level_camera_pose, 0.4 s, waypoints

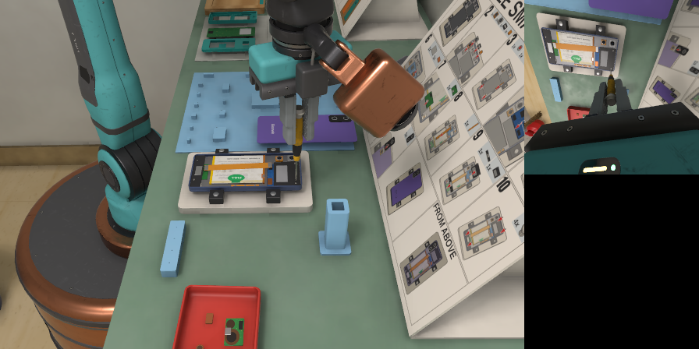R 34 383 519, -1 100 0, 94 1 33, 15. Camera 1364, -2 66 75, 100 3 0
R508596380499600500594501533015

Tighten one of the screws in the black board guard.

R508596380500600500517500598000
